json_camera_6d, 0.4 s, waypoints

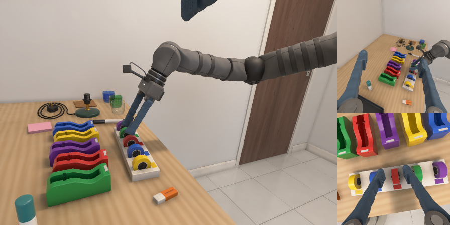R -128 43 650, -50 86 10, -39 -33 86, 44. L -18 -153 255, -72 -1 69, 69 -7 72, 124. Camera 355, 8 -94 -33
{"right": {"position": [-0.128, 0.043, 0.650], "rotation": [-0.773, -0.393, -0.499, -0.388, -0.329, 0.861], "gripper": 0.044}, "left": {"position": [-0.018, -0.153, 0.255], "rotation": [-0.046, -0.997, -0.056, 0.690, -0.073, 0.720], "gripper": 0.124}}

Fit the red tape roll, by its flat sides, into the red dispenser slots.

{"right": {"position": [-0.137, 0.071, 0.657], "rotation": [-0.772, -0.394, -0.499, -0.388, -0.331, 0.861], "gripper": 0.044}, "left": {"position": [-0.018, -0.154, 0.255], "rotation": [-0.046, -0.997, -0.057, 0.691, -0.073, 0.719], "gripper": 0.124}}
